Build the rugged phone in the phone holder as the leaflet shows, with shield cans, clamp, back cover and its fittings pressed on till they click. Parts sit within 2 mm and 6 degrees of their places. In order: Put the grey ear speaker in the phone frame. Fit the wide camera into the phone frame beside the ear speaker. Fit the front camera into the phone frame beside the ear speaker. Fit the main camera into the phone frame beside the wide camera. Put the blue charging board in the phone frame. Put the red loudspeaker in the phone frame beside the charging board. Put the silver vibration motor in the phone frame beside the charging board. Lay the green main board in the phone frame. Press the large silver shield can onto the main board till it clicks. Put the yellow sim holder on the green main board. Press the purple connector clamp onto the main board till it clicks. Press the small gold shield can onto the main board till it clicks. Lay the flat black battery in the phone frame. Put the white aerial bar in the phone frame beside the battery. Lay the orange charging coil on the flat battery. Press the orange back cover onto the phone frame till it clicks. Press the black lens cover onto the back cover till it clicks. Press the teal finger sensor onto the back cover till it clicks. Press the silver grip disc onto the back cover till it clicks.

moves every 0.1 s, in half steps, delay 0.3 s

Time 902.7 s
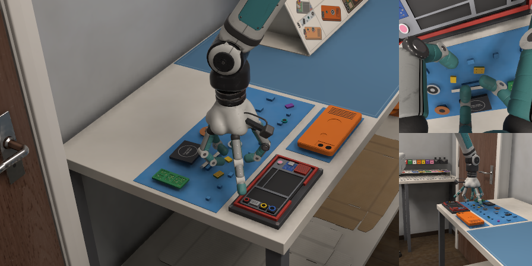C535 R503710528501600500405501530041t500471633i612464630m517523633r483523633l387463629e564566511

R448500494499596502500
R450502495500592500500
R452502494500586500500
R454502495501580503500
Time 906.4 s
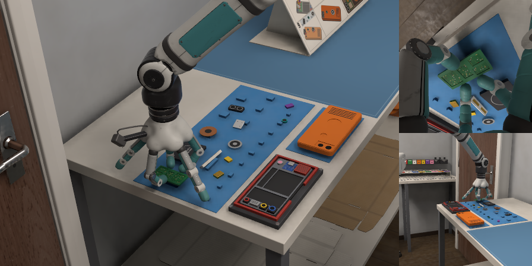C535 R472714525500600499555501584035t500474633i608465633m515521633r485521633l392465633e553592508

R502498501
hold
hold
R518492495
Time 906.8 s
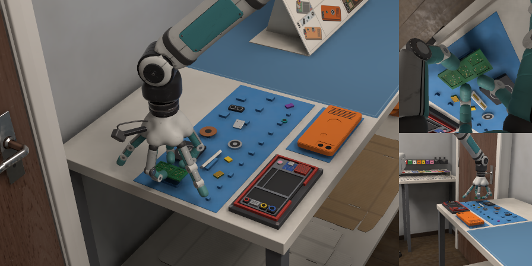C535 R472712525500600499555501584035t500474633i605466635m515521633r485521633l396466637e553589508

R534488487
R556486477499500502500
R578488469
R594490462498500504500
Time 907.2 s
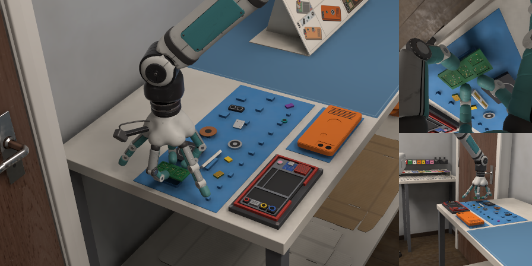C535 R474712524500600499555501584035t500474633i605466635m515521633r485521633l396466637e553588508

R605494458498500504500i499500501m500498499r500498499
R609496457498500504500
R607500458
R599504461499500502500
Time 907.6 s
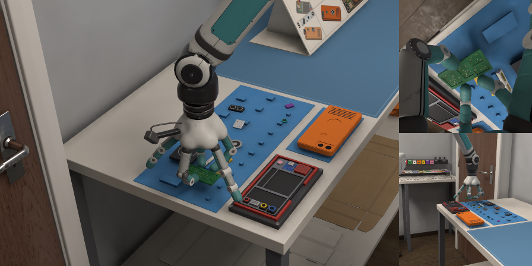C535 R491710516498600498555503584035t500474633i605466635m515521633r485521633l396466637e559573505

R586506466
R564506476
R542508484497500501500
R521504492
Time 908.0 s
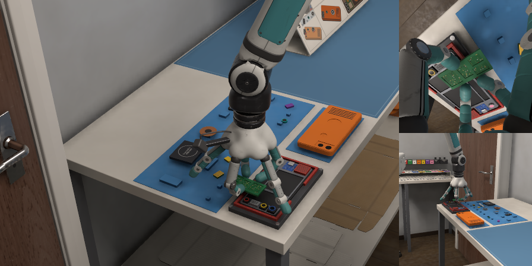C535 R513710507495600498555504584035t500474633i605466636m515521633r485521633l396466637e566560501

hold
hold
R504508502495500498500
R504516502487500499500
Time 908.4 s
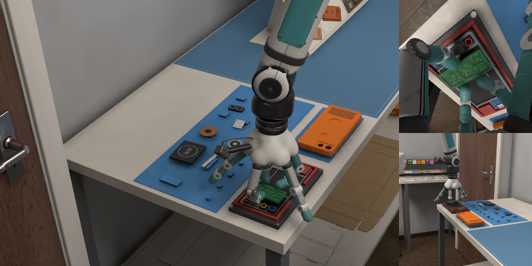C535 R521712504494600497555505584035t500474633i605466636m515521633r485521633l396466637e568557500

R502512501
R502504501
R504500500
hold
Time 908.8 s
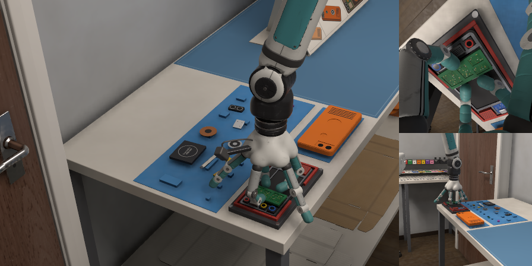C535 R521714504495600492555510583035t500474633i605466636m515521633r485521633l396466637e566559502

R503498499
hold
hold
hold
hold
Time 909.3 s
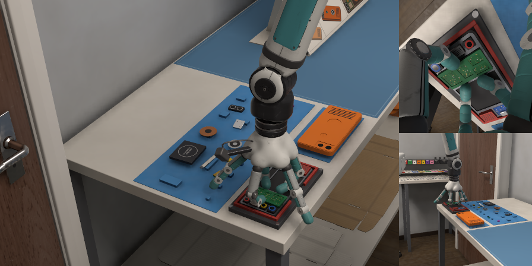C535 R521715504495600491555510583035t500474633i605466636m515521633r485521633l396466637e566560502

Rt500501499m500499500r500499500l498499498
Rt500500499m500499500r500499500l499500500
Rt500499500m500501500r500501500
Rt500499500m501501500r499501500
Rt500498500m501502500r499502500
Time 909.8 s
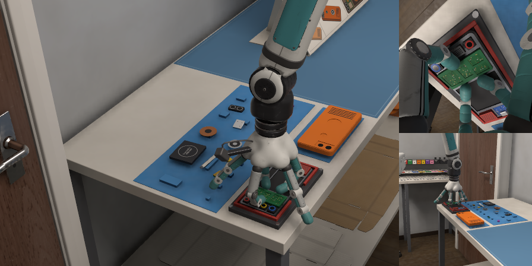C535 R521715504495600491555510583035t500474633i605466636m515521633r485521633l397466638e566560502

Rt500497500i504499497m502503500r498503500l496498497
Rt500498500i506498495r498502500l494498495
Ri506498495m501501500l494498494
R502496501i505499496l495498495
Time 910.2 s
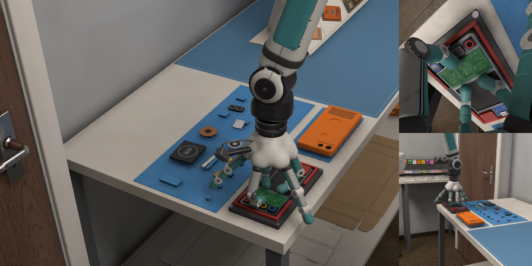C535 R521715504495600491555510583038t500472633i605466636m516522633r484522633l396466637e566560502

R502490501i503499497
R504486502
R504484500
R503488499l499500499
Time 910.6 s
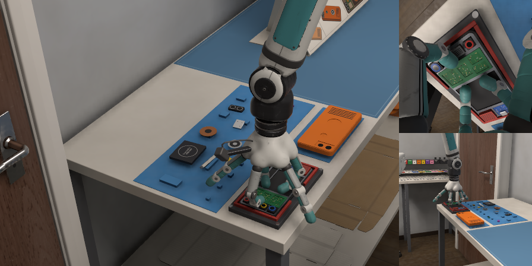C535 R521714504495600491555510583042t500471633i612464630m517524633r483524633l389464631e566560502

Ri502499498
hold
hold
R501494507497492501500t500504500i504499496m498497500r503497500
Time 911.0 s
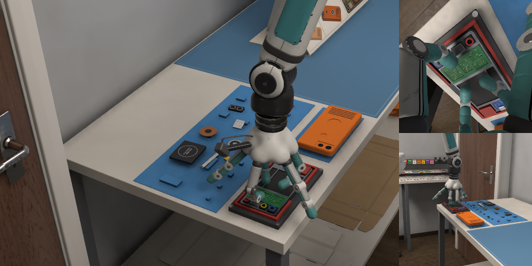C535 R521712504495600491555510583042t500471633i609465633m517524633r483524633l388463629e567558502

R501490518497482501500t500506500m497495500r503495500
R497488531498468499500r503495500
R494490543498454499500t500502498i503499497m498498498r502498498l500500501
R491494558498442499500t500507496i501500499m496494496r505494496l503501503
R489494568496430498500t500500499i503499497m499499499r501499499l500500501
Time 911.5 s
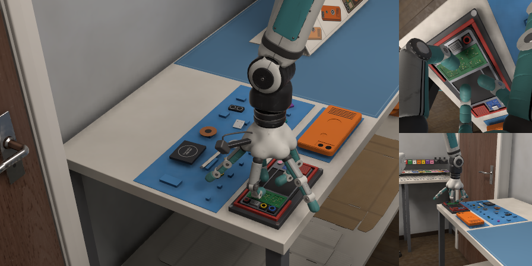C535 R521711506496599490546511588034t500475633i609464632m515520633r485521633l387463629e568557504

R488496576496420498500t500503498i502499498m498497498r502497498l503501502
R487496582497414497500t500498502i504498496m501501502r499502502l499500499
R487498586498410495500t500501500i503499497m499500500r500499500l499500500
R486498588498406495500t500503499i500500499m498497499r502497499l503501503
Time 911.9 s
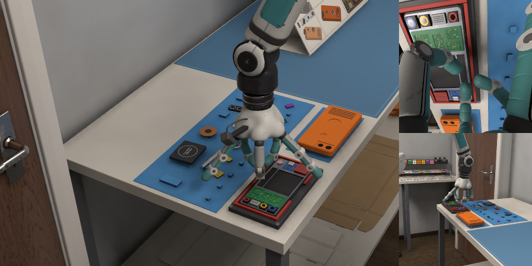C535 R518710520503599487500513599025t500479631i609465633m512517631r488517631l389464630e568560511

R484500587500404496500t500499501i504499496m501501501r499501501l499500499
R484500587500404496500t500498502i504499496
R485502586502406496500i507498493l496499496
R487502582503410497500l498499498
